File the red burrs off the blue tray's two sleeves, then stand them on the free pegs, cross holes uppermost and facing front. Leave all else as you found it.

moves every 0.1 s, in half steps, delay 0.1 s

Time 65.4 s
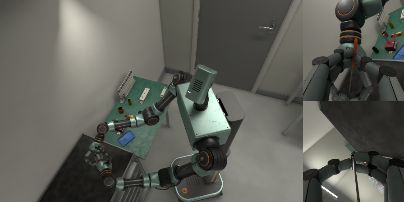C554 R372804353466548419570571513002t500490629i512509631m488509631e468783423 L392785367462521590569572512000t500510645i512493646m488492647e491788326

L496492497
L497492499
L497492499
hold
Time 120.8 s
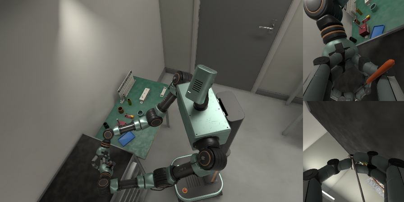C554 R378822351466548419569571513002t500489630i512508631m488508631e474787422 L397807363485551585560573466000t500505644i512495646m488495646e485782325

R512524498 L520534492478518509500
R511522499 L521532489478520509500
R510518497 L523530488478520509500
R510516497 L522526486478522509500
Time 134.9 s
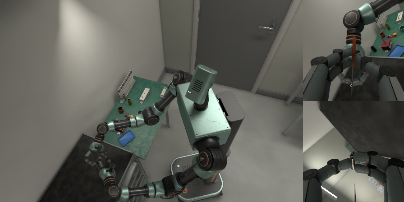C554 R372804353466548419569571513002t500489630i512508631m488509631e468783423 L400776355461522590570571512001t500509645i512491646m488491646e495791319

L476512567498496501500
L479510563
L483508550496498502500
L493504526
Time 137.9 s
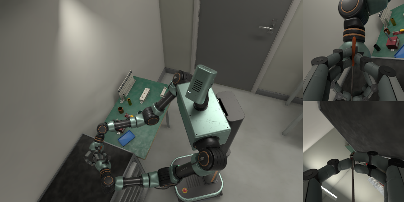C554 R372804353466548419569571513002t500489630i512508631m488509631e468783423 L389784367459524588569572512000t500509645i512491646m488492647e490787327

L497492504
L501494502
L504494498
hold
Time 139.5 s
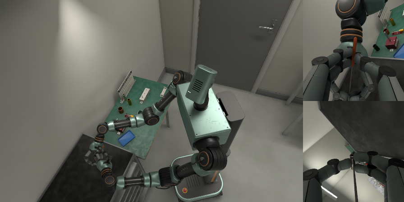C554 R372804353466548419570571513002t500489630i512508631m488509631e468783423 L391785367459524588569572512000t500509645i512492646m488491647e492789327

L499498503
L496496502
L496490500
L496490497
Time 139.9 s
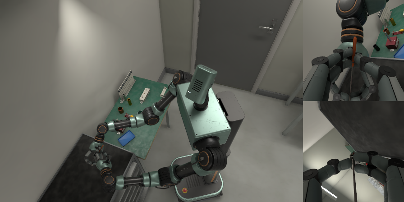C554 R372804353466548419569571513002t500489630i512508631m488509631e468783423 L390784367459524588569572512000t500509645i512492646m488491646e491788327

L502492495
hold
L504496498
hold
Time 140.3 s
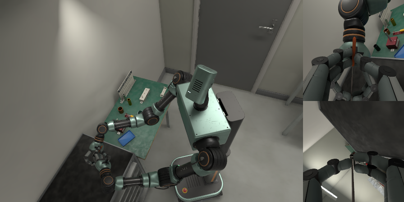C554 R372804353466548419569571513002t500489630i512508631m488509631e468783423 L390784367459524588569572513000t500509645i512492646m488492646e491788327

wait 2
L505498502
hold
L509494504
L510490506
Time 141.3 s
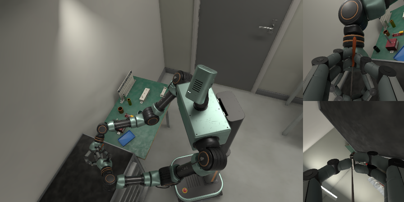C554 R372804353466548419570571513002t500489630i512508631m488509631e468783423 L393781368459524588569572512000t500509645i512492646m488491646e493789329

L510490506
L506494503
hold
L503496501
hold
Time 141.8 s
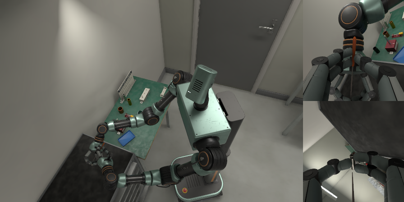C554 R372804353466548419570571513002t500489630i512508631m488509631e468783423 L394780369459524588569572512000t500509645i512492646m488491646e493790329

hold
L510492485502500499500
L518486466
L526482446502502499500
L530480437
L527482440503502501500
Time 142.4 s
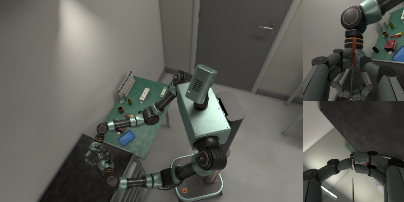C554 R372804354466548419569571513002t500489630i512508631m488509631e468783423 L396778363460523588569571513000t500509645i512492646m488491646e494791324

L523486454504502500500
L513492477
hold
L502496504
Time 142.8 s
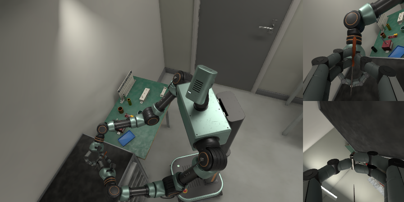C554 R372804353466548419569571513002t500489630i512508631m488509631e468783423 L401775353461521589569571514000t500509645i512492646m488491646e497791316

hold
hold
hold
Li500512494m500511496 B500499498
B499495492
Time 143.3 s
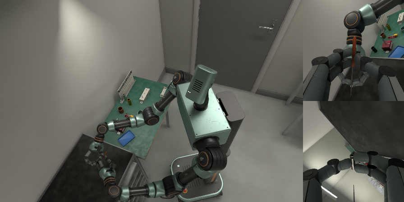C554 R372804353466548419569571513002t500489630i512508631m488509631e468783423 L401775353461521589569571514000t500509645i512492646m488491646e497791316

B498489484
B496483475
R501496511497500499500 B495477465
B493471456
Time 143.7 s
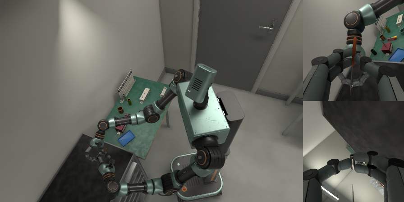C554 R370804367462549421570571510002t500489630i512508631m488509631e471783435 L399775366466521591570571510000t500509645i512492646m488491647e492791326

R504496507 B492466449
B491462443
B490459436
L504498500 B489455429
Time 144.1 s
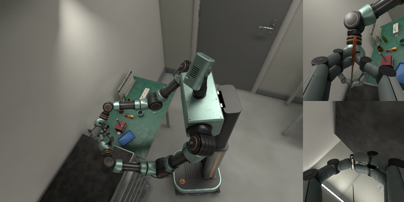C554 R369804404452548426571570500002t500489630i512508631m488509631e477783455 L398775399478521595571571501000t500509645i512492646m488491647e486791344

B488452425
B487449421
L505496504498500501500 B486447418
B485444414
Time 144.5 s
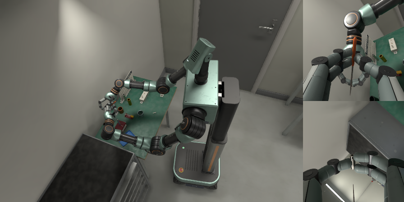C554 R378804462438548438569570485002t500489630i512508631m488509631e494783489 L405775451498521598569571486000t500509645i512492646m488491647e479791379

B484443412
L509496504 B485445415
B485445414
B486446416
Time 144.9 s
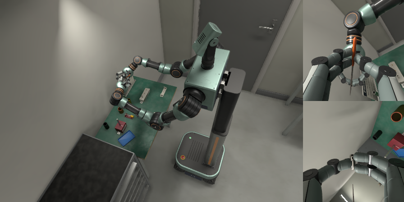C554 R409804534423548458562570466002t500489630i512508631m488509631e532783531 L431775516526522594562571466000t500509645i512492646m488491647e484791431

B486448419
B487450423
B488453427
B489456432
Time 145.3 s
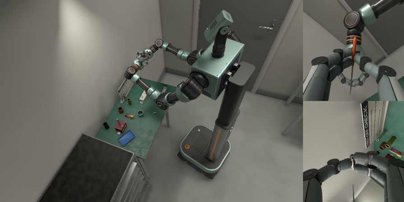C554 R448804586415548477553570452002t500489630i512508631m488509631e567783553 L466775563547522586553571453000t500509645i512492646m488491647e497791467

B490460438
R496498493502500499500 B491463443
B493469452
B494475460
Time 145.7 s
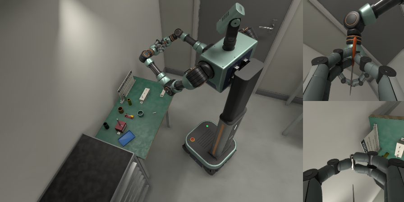C554 R486804617413548492544571444002t500489630i512508631m488509631e594782564 L499775591561522576544571444000t500509645i512492646m488491647e512791491

B495479468
B497485477
R496496493 B498491486
Lt500486493i500511495m500512494
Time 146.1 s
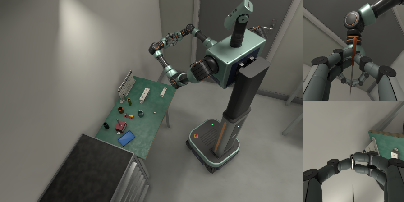C554 R506804630412548500539571441002t500489630i512508631m488509631e607782568 L517775603567522571539571441000t500509645i512492646m488491647e519791500

hold
hold
hold
hold
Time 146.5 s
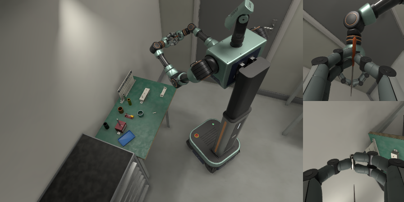C554 R506804630412548500539571441002t500489630i512508631m488509631e607782567 L517775603568522570539571441000t500509645i512492646m488492646e519791500

hold
R515518503507502501500 L501516497492498502500
R525540509516502501500 L495538496483494502500
R540564515527504499500 L489560492475490504500
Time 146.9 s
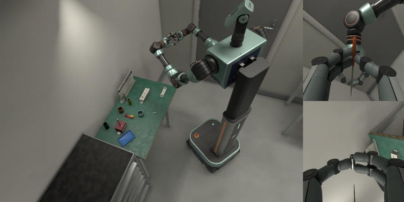C554 R507807631412548502538572443002t500489630i512508631m488509631e609785566 L517777603567525570539569439000t500509645i512492646m488492646e519791500

R552578518533504498500 L487574489469488505500
R564584518537506497500 L485580485464486505500
R569582520539506493500 L485584481464484505500
R570576517539506493500 L483580477464482505500
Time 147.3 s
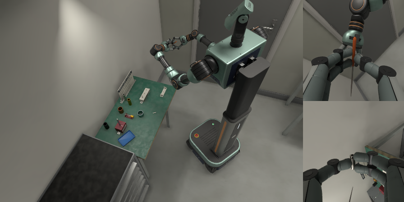C554 R518823635413547516538583460002t500489630i512508631m488509631e617793560 L513793601559542568543555428000t500509645i512492646m488492646e521794497

R573572514538506491500 L482580474464482505500
R575566510537506489500 L480576470465482507500
R576558512536508488500 L479574468465482507500
R578554511536508488500 L480574466465482507500
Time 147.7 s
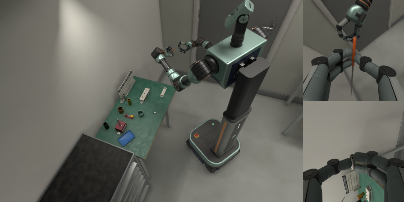C554 R531836639417547531542588480002t500489630i512508631m488509631e625799555 L510809596550559563550540423000t500509645i512492646m488492646e523796495

R582548509536508488500 L479572464465482507500
R582542505535506486500 L479568459466480509500
R582538505535508484500 L477564456466480509500
R585534503534508482500 L478562453468478508500
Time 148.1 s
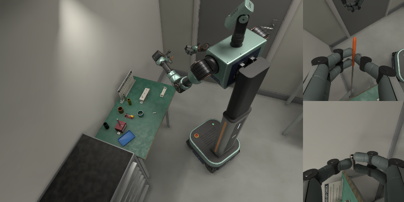C554 R550848642424543548551586503002t500489630i512508631m488509631e638805547 L504827587538577551561521423000t500509645i512492646m488492646e525798492

R586526504534508482500 L477560451469478510500
R588522504534508480500 L477560447467478511500
R587516502533510481500 L477554447467478511500
R588514499532510479500 L477552444470478511500
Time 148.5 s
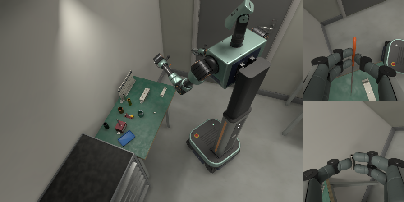C554 R568853643433540563563575520002t500489630i512508631m488509631e648807540 L499840577526589536571508430000t500509645i512492646m488492646e527800490

R591510497532510479500 L476550442470478511500
R588502496531512477500t500507496i500493495m500495498 L477544440471478513500
R592500494531512477500 L476542438469476514500
R590492495531512477500 L476538438472476515500
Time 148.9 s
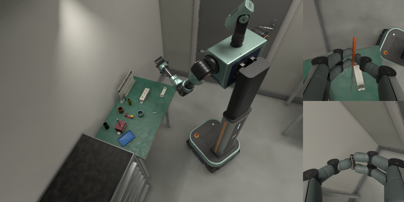C554 R587855643444534576576558530002t500489630i512508631m488509631e659807534 L493850564514597519582500442000t500509645i512492646m488492646e530801487

R592492494530512475500 L478538437472476515500
R589486494528514476500 L479540443476480515500
R584484492525514478500 L482540453480484513500
R581482491522514477500 L489546465487488509500
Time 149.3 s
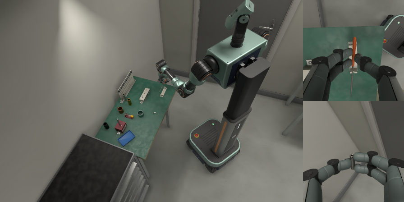C554 R604854643454527585585541533002t500489630i512508631m488508631e667806530 L489858553503600504589499454000t500509645i512492646m488492646e531802485

R579480490521514475500 L494546480492492506500
R580476489521516475500 L499544489
R582472488522516477500 L500536496
R578472489518516479500 L501520497
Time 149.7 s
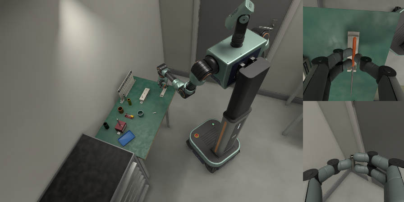C554 R621850642467520592594520529002t500489630i512508631m488508631e676803526 L487868548499600497592500460000t500509645i512492646m488492646e532803484

R572472487516516478500
R557476488513514482500
R545482490511510487500
R524488494506506495500
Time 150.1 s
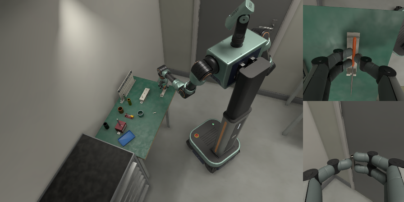C554 R637844640481512597598502519002t500489630i512508631m488508631e685799522 L487870548499600497592500460000t500509645i512492646m488492646e532803484

hold
hold
hold
hold
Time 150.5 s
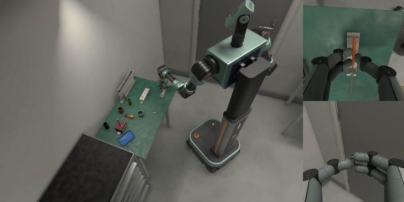C554 R639843639482511598598501518002t500489630i512508631m488508631e686799522 L487870548499600497592500460000t500509645i512492646m488492646e532803484

hold
R499498498 L499500498
hold
L499498498
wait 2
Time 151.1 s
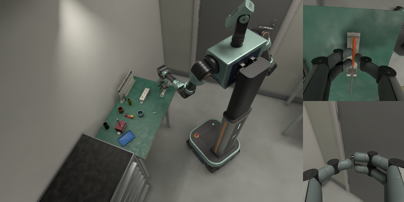C554 R639843639482511598598501518002t500489630i512508631m488508631e686799522 L487870548499600497592500460000t500509645i512492646m488492646e532803484

L498504496
L496510493
L497514495498498501500
L498512496
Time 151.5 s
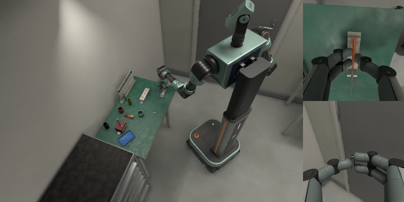C554 R639843639482511598598501518002t500489630i512508631m488508631e686799522 L486872547498600496592500461000t500509645i512492646m488492646e531803484

L500508500500500500500
L501508497
L501506497
L501504497
